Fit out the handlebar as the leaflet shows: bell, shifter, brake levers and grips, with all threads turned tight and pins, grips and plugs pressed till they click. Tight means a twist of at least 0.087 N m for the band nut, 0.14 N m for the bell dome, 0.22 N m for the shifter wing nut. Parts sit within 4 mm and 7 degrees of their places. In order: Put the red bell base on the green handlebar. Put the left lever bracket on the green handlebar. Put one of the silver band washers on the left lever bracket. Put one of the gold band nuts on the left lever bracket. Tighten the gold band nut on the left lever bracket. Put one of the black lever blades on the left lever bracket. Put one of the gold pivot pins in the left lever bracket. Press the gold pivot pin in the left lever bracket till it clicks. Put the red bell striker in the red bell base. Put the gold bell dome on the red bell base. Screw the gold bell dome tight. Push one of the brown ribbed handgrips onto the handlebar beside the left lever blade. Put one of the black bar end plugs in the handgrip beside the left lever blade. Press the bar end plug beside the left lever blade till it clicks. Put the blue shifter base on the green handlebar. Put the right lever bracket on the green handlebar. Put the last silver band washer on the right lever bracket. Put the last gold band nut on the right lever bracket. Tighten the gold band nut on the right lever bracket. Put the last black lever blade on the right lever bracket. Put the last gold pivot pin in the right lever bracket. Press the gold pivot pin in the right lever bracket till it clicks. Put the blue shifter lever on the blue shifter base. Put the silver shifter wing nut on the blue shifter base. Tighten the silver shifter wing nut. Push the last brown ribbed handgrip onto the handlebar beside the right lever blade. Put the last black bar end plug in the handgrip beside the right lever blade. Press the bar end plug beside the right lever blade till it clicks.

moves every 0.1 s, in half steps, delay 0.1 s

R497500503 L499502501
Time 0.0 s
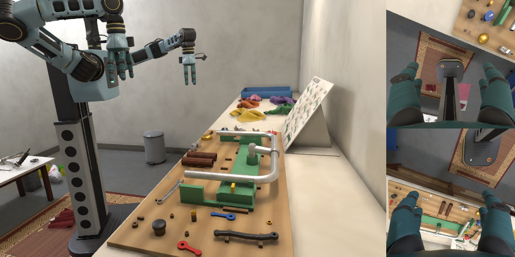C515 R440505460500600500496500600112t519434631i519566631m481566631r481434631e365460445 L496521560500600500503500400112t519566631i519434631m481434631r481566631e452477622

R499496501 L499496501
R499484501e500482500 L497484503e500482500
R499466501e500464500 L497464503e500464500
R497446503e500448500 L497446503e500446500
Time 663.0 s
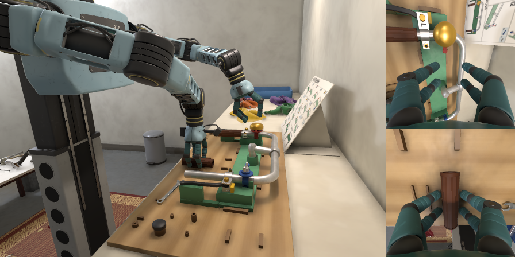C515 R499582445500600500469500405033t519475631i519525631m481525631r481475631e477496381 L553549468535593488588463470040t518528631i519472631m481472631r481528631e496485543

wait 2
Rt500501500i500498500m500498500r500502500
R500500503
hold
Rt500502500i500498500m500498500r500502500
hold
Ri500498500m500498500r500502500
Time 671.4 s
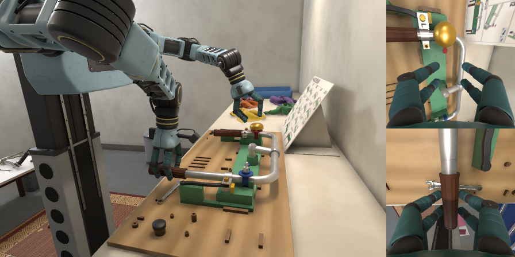C515 R477572407492600503467500405026t519478631i519521631m481521631r481479631e466482342 L553549468535593488588463470040t518528631i519472631m481472631r481528631e496485543

R504506502495500488500t500501500
hold
hold
hold
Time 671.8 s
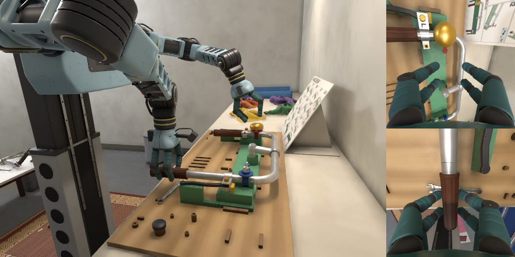C515 R478572407498600501467500405026t519479631i519521631m481521631r481479631e467482342 L553549468535593488588463470040t518528631i519472631m481472631r481528631e496485543

R500502503
Rr500501500
Rm500499500
Rt500501499r500502499
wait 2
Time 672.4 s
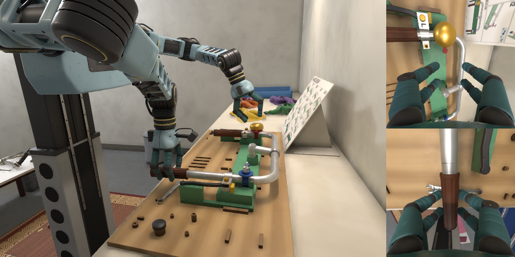C515 R478572407499600500467500405026t519479631i519521631m481521631r481479631e467482343 L553549468535593488588463470040t518528631i519472631m481472631r481528631e496485543

Rt500501500r500501500
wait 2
R501500501t500499500i500495500m500499500r500499500
R503500500m500500501
R506500500t500501500i500499500m500499500r500501500
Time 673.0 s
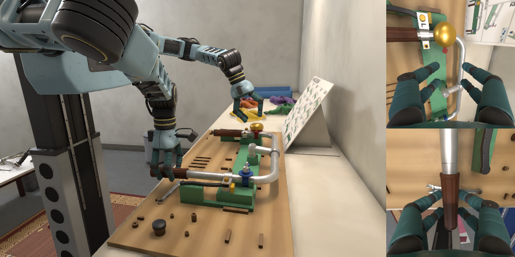C515 R478572407498600500467500405025t519479631i519520631m481521631r481479631e467482343 L553549468535593488588463470040t518528631i519472631m481472631r481528631e496485543

R510500499t500504499i500496498m500495498r500506498
R513500499
R514500498i500495498m500495499r500505499
R514500498
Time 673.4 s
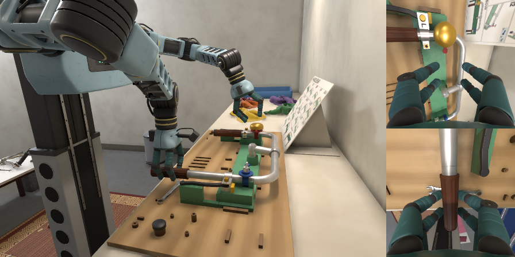C515 R479572407498600500467500405023t519480631i519519631m481520631r481480631e467481342 L553549468535593488588462470040t518528631i519472631m481472631r481528631e496485543

R511500498
R510500499r500505499
R510500499
R508500500
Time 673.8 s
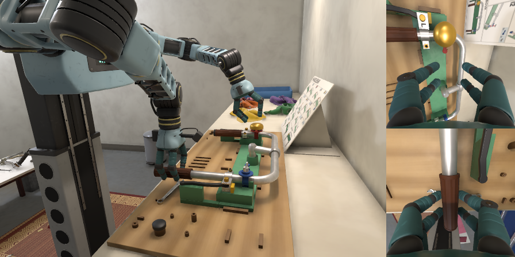C515 R482572406498600500467500405024t519479631i519519631m481520631r481479631e467481342 L553549468535593488588463470040t518528631i519472631m481472631r481528631e496485543

R508500500
hold
R507502499
hold
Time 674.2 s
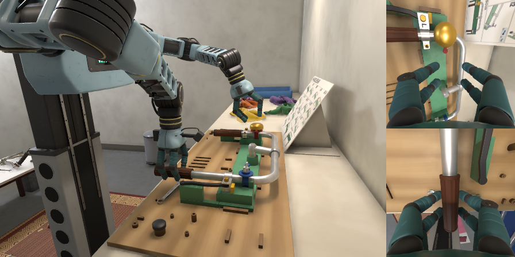C515 R483572406498600500467500405024t519479631i519519631m481520631r481480631e467481342 L553549468536593488588462470040t518528631i519472631m481472631r481528631e496485543

hold
hold
hold
hold
